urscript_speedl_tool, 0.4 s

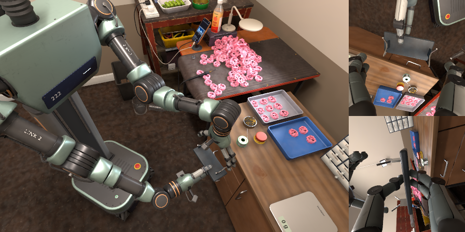R 137 804 351, 85 3 52, -12 98 13, 6, tips 0 -12 145, 12 11 146, -12 12 147. L 154 711 385, 1 100 3, -61 -2 79, 126, tips 0 88 137, 12 -87 138, -12 -87 138. Camera 1605, 0 79 62, 100 1 0

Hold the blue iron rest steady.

speedl(in_tool([0.000, 0.000, 0.000, 0.00, 0.00, 0.00]), a=5) # right
rq_move(255) # right
set_thumb([0.000, 0.000, 0.000]) # right
set_index([0.000, 0.000, 0.000]) # right
set_middle([0.000, 0.000, 0.000]) # right
speedl(in_tool([-0.011, 0.010, -0.016, 0.12, 0.12, -0.14]), a=5) # left
rq_move(0) # left
set_thumb([0.000, 0.000, 0.000]) # left
set_index([0.000, 0.000, 0.000]) # left
set_middle([0.000, 0.000, 0.000]) # left
